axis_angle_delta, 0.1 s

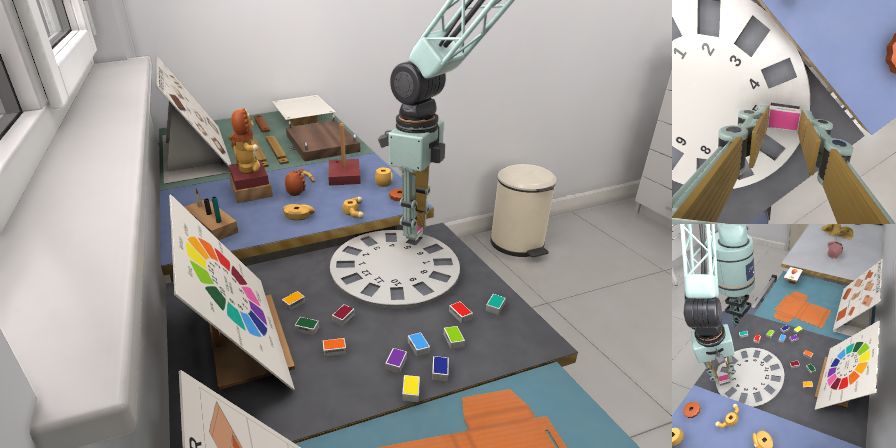R 394 -812 64, 0 0 -100, -77 -64 0, 40. Base. Camera 854 113 664, -24 -83 -50, -95 30 -6

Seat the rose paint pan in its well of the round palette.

position: 0.0 0.0 -0.3; rotation: 0.94 -0.21 -0.28 0.1; gripper: 3.2
base: 0.0 0.0 0.0
